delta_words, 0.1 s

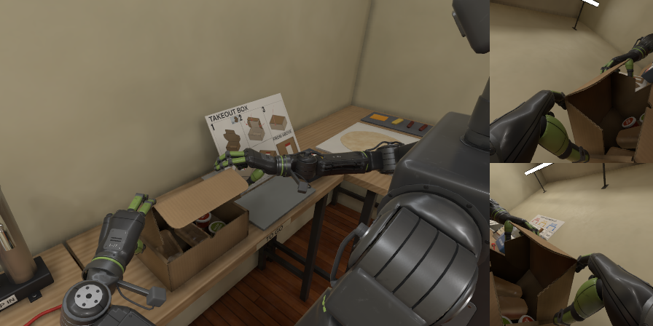R -36 441 706, -83 55 -4, -54 -83 -13, 88, tips 15 -4 125, 24 98 125, 6 98 125, -10 40 66, -22 39 59. L -215 444 508, -1 54 84, -11 83 -54, 88, tips 15 5 124, 24 -99 125, 6 -98 125, -10 -40 66, -21 -39 60. Base. Camera 1412, 1 49 87, 100 -2 0

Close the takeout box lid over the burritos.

R right 6 up 4 away 5t500500500i500500500m500501500r500500500l500500500 L right 0 tipaway 0 close 1t500500500i500501501m500500500r500500500l500500500
